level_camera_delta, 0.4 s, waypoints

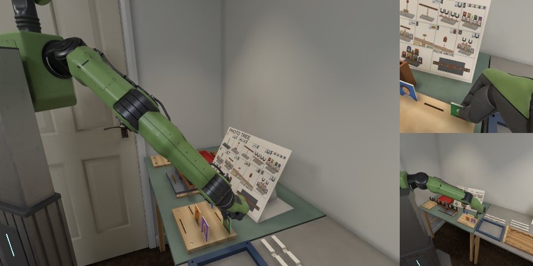R 84 484 628, -21 92 35, 94 8 34, 0, tips 15 35 124, 17 48 125, 7 44 66, -10 38 59. Base. Camera 558, -1 28 96, 100 3 0

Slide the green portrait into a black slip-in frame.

R501472501t501513496i501494497m500500500r500501500 B500500500
